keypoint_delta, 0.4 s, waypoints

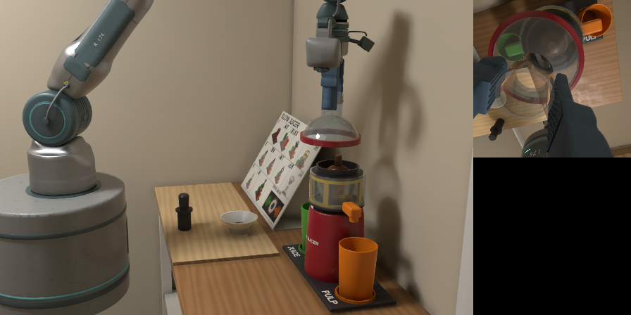R 203 204 1242, -1 100 0, -36 0 -93, 45. Camera 610, 0 25 97, 100 0 0

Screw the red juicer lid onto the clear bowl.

R516518476496500492507500508
